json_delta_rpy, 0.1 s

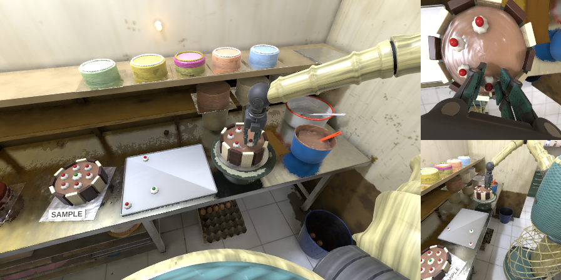R 634 -390 1091, 12 -7 -99, -44 -90 1, 30. Base. Camera 128 -27 1642, 69 -24 -69, -32 -95 0

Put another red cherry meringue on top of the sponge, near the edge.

{"arm": {"position": {"x": 0.1, "y": -0.1, "z": -7.1}, "rotation": {"roll": 0.0, "pitch": 0.2, "yaw": 0.0}, "grip": 0.24}}
